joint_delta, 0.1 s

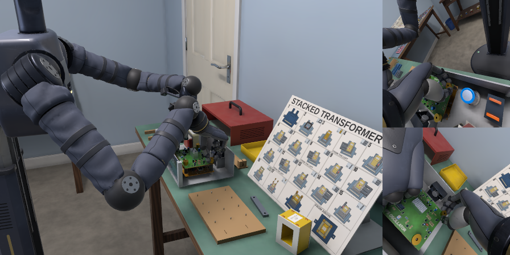R joints 35 29 -40 109 31 -81 25, 544 -110 891, 0 0 -100, 93 38 0, 8, tips 13 34 124, 24 58 125, 6 56 124, -10 41 57, -22 41 52. L joints 61 22 -69 87 98 -83 -70, 450 7 891, 0 -1 -100, 61 79 0, 8, tips 16 -35 124, 24 -59 125, 6 -57 124, -10 -42 57, -22 -42 51. Torso joints 707. Base. Camera 244 -1076 1397, 22 90 -37, 97 -24 -2

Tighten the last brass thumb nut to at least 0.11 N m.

R501495497502493494508492t503508498i499496499m500497499r499501499l500501499 L503498498500500495501492t500494498i499504499m500502499r500500500l500500500 B500500500
